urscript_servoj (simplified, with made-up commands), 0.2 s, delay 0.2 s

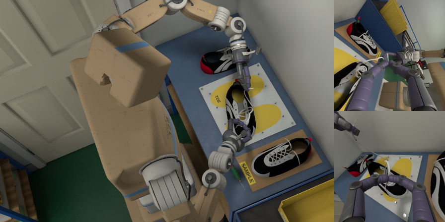R joints 0 24 -44 114 0 -34 135, 389 -53 155, 70 56 -45, 41 -82 -40, 0, tips 0 -8 130, 0 5 132. L joints 83 25 -121 64 5 58 -141, 441 45 257, -22 -90 -37, -56 -19 81, 0, tips 0 4 146, 0 -6 148. Torso joints 620. Base. Camera 51 -580 1660, 5 43 -90, 92 -37 -12
right: servoj([-0.0055, 0.4272, -0.7752, 1.9968, -0.0018, -0.5938, 2.3563])
right: rq_move(255)
right: set_thumb([0.000, -0.008, 0.130])
right: set_index([0.000, 0.005, 0.132])
left: servoj([1.4443, 0.4321, -2.1094, 1.1189, 0.0919, 1.0094, -2.4540])
left: rq_move(255)
left: set_thumb([0.000, 0.004, 0.146])
left: set_index([0.000, -0.006, 0.148])
set_torso([0.620])
set_base([0.000, 0.000, 0.0000])

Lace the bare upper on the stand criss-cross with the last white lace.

right: servoj([-0.1006, 0.3680, -0.7320, 1.9573, 0.2184, -0.2921, 2.3608])
right: set_thumb([0.000, -0.004, 0.127])
right: set_index([0.000, -0.005, 0.126])
left: servoj([1.4435, 0.4306, -2.1086, 1.1157, 0.0915, 1.0111, -2.4530])
left: set_thumb([0.000, -0.014, 0.135])
left: set_index([0.000, 0.026, 0.128])
set_base([0.000, 0.000, -0.0002])
